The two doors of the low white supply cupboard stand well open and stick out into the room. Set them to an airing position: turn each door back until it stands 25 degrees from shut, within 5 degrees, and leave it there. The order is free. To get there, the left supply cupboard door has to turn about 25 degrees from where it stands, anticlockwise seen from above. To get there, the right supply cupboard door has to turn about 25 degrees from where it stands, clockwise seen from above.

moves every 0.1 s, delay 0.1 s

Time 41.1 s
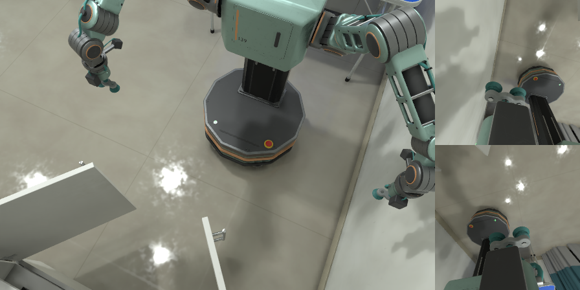C566 R411711397500600500410500543040e449620457 L619722309500600501410500543040e594631373

hold
R498502497497501499500 L493501499499500503500
R496506493493502498500 L482504497497499507500
R492511487489502497500 L469507496496498510500
R489515482485503496500 L457509494494497514500
R487517479483504495500 L450511492493497516500
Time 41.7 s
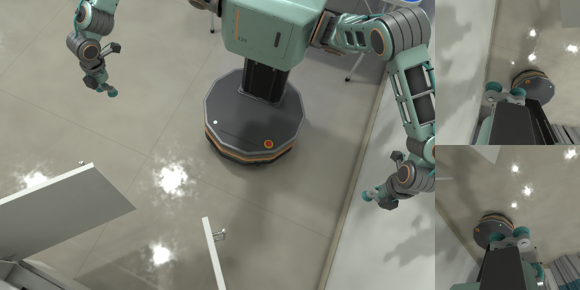C566 R408715392503599485411510545040e440624460 L606725307486599495409489541040e597630374

R486518479483504495500 L448512492493497516500
R486518479483504496500 L448512491493497517500
R486518479482504496500 L448512492493497517500
R486517479482504495500 L448512492493497517500
R486518479482504495500 L448512492493497517500
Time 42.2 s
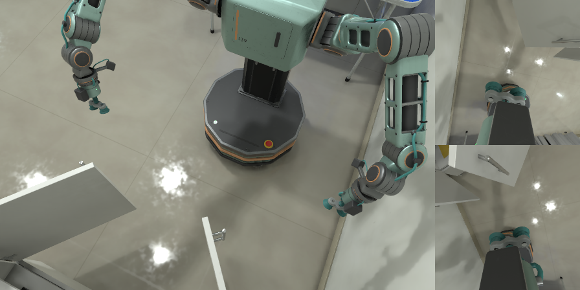C566 R400724381509589455416532545040e423636465 L578731303458589482414467538040e601633371

R486519479482504495500 L447513492492497517500
R486518479482504496500 L449513492492497517500
R487518479482504496500 L449512492493497517500
R486518479482504495500 L449512492493497517500
R486518478482504495500 L448513492493497517500
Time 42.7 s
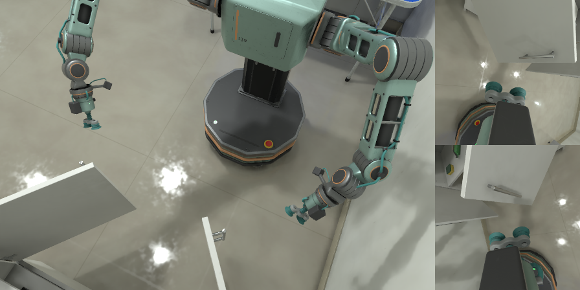C566 R393734369512569429423552537040e410654467 L550738298435569468425447539040e600643362

R486518478482504496500 L448513492492497517500
R488517478482504496500 L449512491492497517500
R488517478482504495500 L448512491493497517500
R489516478482504495500 L451511491493497517500
R491514479482504495500 L456510492492497516500
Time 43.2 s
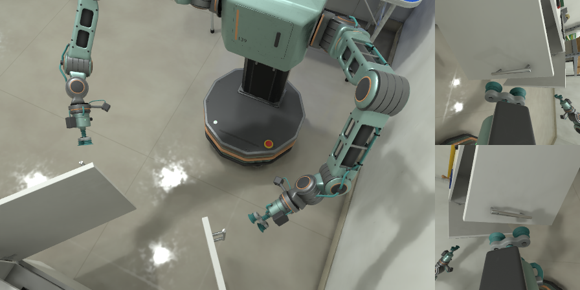C566 R386744357511542410430567523040e402676463 L522744294420542458441432543040e593661352

R495510483484504496500 L464508494493497515500
R499506487487504497500 L473505495495498513500
R501502491491502498500 L484502497496499508500
L494501499498499503500
hold
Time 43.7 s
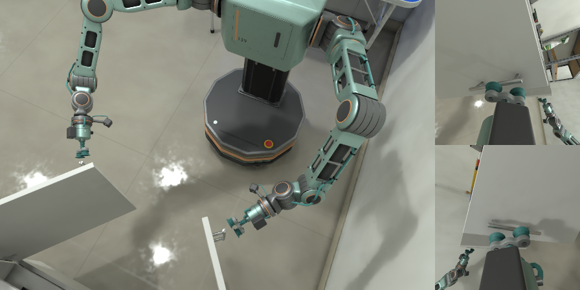C566 R385747350509524403434574512040e401689459 L510747292415523452453426547040e588674348

hold
R501500499500501500500 L500501499
R503500495500502500500 L495501499500499501500
R506500491500502500500 L489500499500498501500
R507500489500503500500 L487499498500498500500
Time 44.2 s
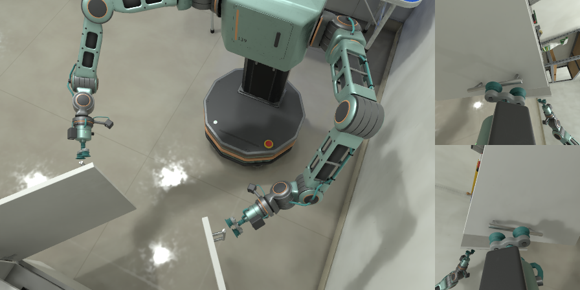C566 R386747348506523403434574514040e402688457 L507747291416523451453425546040e587675348

R507500489500503500500 L487499497500498500500
R508500486500504500500 L484500497500497500500
R510500483500505500500 L481500497500496500500
R512500479500506500500 L479499496500496500500
R513500475500506500500 L479499495500496500500
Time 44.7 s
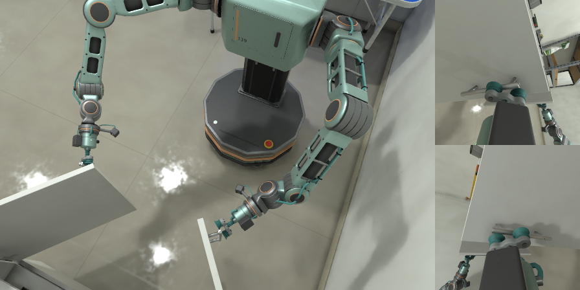C566 R391747340499523403436574519040e404688450 L498747290419523446450425544040e580676349

R512500474500506500500 L480500494500496499500
R512500474500507500500 L479500494500496499500
R511500474500507500500 L479499494500496500500
R510500474500507500500 L479500494500496500500
R509500474500507500500 L480500493500495500500
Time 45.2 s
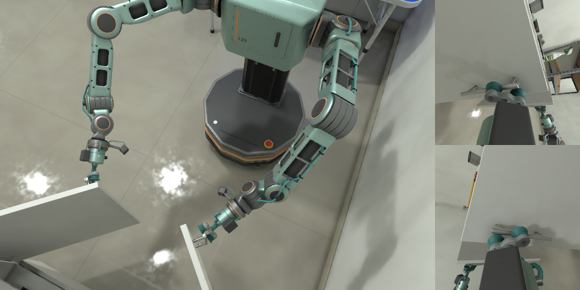C566 R397747326487523404439575526040e410689439 L487747286423523441447425540040e572679350

R510500473500507500500 L480500493500495500500
R509500473501507500500 L480500492500496500500
R508500473501507500500 L480500492500496500500
R507500474500506500500 L480500492500496500500
R506500475500506500500 L480499492500496500500
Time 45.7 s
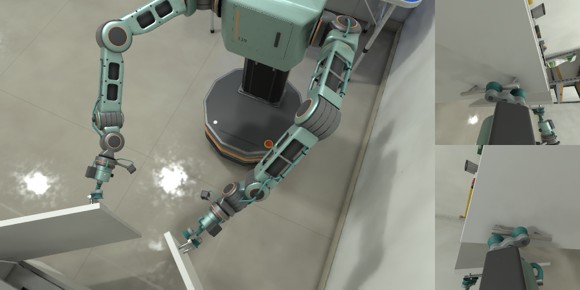C566 R401747311475523406442575534040e420692426 L476747282428523435444425536040e563685352

R504500477500506500500 L481499491500496500500
R504500478500505500500 L480500491500496500500
R503500481500505500500 L481500490500496500500
R503500483500504500500 L481500491500496500500
R502500485500503500500 L483500491500496500500
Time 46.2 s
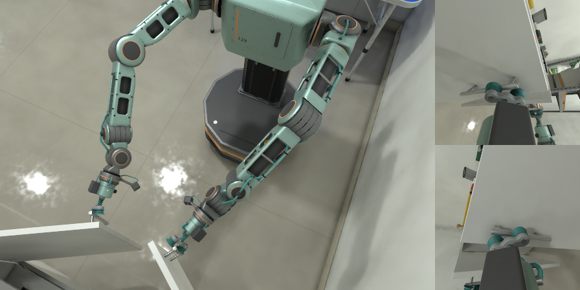C566 R403747300466523409446575539040e429698417 L465747277433523430441425531040e553694356

R502500486500503500500 L485499492499497500500
R501500488500503500500 L487499492499497500500
R501500490500502500500 L489500494
L494500497500498500500
R500500499500501500500 L498500499500499500500
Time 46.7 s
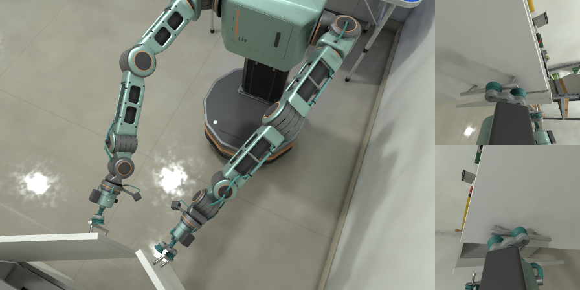C566 R404747294463523410448575541040e436702412 L459747274436523426440425529040e546704362

hold
hold
hold
R501498509 L507499506
R502497520 L516498513
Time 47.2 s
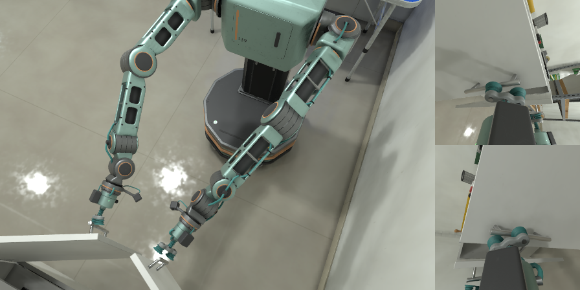C566 R404747295462523411448575542040e434701413 L460747274436523426440426529040e547702360

R504495533 L525494522
R506494542e465472531 L532494528
R507494546e467475533 L535494530
R507494545 L535495529
R506495536 L528496524
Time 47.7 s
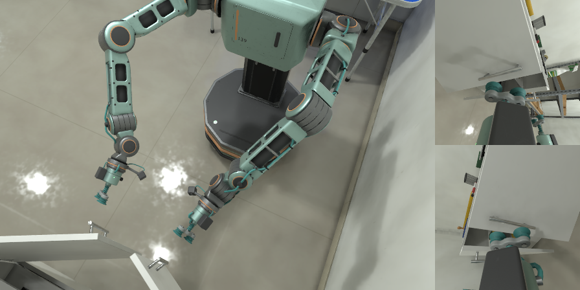C566 R407744317462523411448575541040e418687428 L476744288436523426440426529040e562678354

R504497526 L520497517
R502499514 L510499508
L503500502
hold
hold
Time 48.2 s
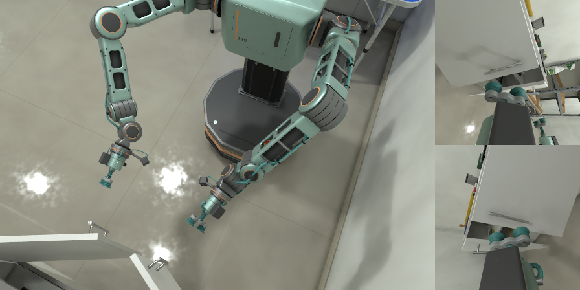C566 R408743324462523410448575541040e415684433 L481743293436523426440426529040e566674353

hold
hold
hold
hold
hold
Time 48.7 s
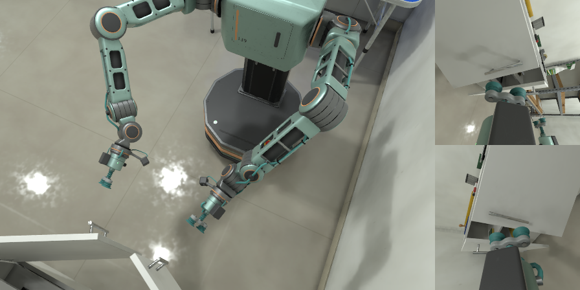C566 R408743324462523410448575541040e415684433 L481743293436523426440426529040e566674353

hold
hold
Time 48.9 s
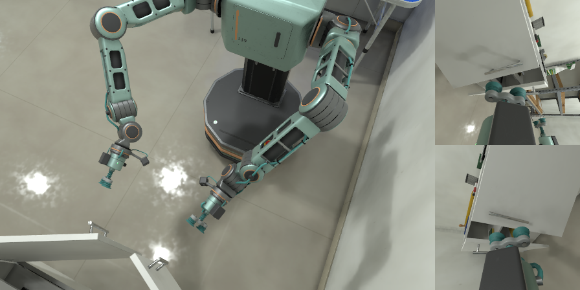C566 R408743324462523410448575541040e415684433 L481743293436523426440426529040e566674353

hold
hold
hold
hold
R500500500
done
